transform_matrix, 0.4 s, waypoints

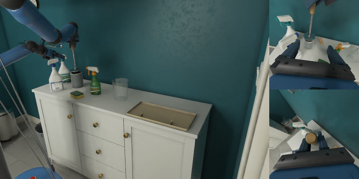R 652 301 356, 31 65 -69, 90 -43 0, 27. L 465 211 305, 86 22 -47, 25 -97 0, 94. Base. Camera -253 -1158 604, 70 61 -37, 65 -76 -2
right matrix: 0.299 0.903 0.307 0.652 0.626 -0.429 0.651 0.301 0.720 -0.003 -0.694 0.356; gripper: 0.027
left matrix: 0.454 0.249 0.855 0.465 0.117 -0.968 0.220 0.211 0.883 0.001 -0.469 0.305; gripper: 0.094
base: 0.000 0.000 0.000

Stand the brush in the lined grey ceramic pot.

right matrix: 0.300 0.903 0.307 0.652 0.627 -0.429 0.650 0.301 0.719 -0.002 -0.695 0.327; gripper: 0.000
left matrix: 0.454 0.249 0.856 0.465 0.117 -0.968 0.220 0.211 0.883 0.001 -0.468 0.305
